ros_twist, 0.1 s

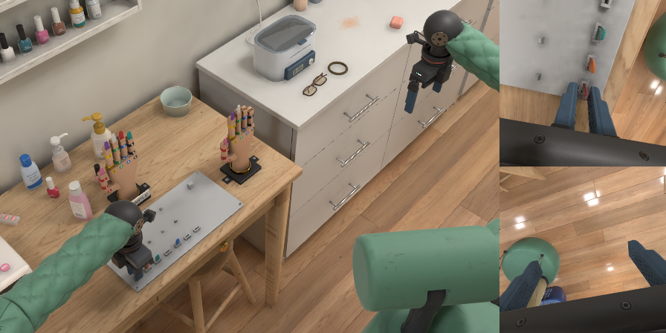R 464 -630 267, 0 0 -100, 0 -100 0, 110. L 682 158 29, 0 0 -100, -100 -7 0, 15. Base. Camera -106 528 1313, 49 -47 -74, -68 -73 1

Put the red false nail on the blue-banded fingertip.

right_twist: {linear: {x: 0.000, y: 0.000, z: 0.000}, angular: {x: 0.00, y: 0.00, z: 0.00}}
right_gripper: {position: 0.110}
left_twist: {linear: {x: 0.000, y: 0.000, z: 0.000}, angular: {x: 0.00, y: 0.00, z: 0.00}}
left_gripper: {position: 0.001}
cmd_vel: {linear: {x: 0.000, y: 0.000}, angular: {z: 0.00}}
